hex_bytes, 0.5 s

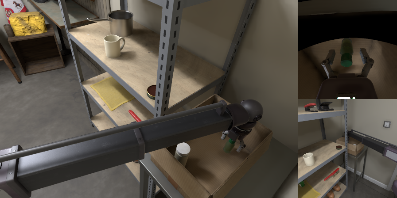R 349 657 443, 0 100 0, 64 0 -77, 60. Camera 711, 3 69 72, 100 -4 0

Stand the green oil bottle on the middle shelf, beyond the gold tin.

80080082180080080023E
